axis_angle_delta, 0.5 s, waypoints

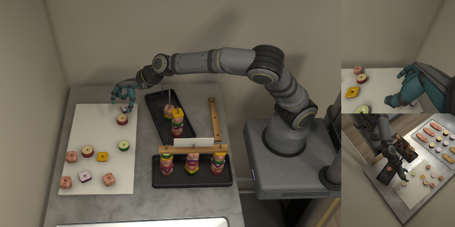R 613 -79 140, 30 39 -87, 79 -62 0, 34, tips 12 7 104, 13 71 105, 5 36 62. Base. Camera 486 774 1055, -3 -66 -75, -100 3 1

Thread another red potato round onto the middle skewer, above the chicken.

position: 10.1 9.0 -8.0; rotation: -0.01 -0.23 -0.97 2.0; gripper: 3.5; thumb: 0.0 0.0 0.0; index: 0.1 0.0 0.0; middle: 0.0 0.0 0.0
base: 0.0 0.0 0.0
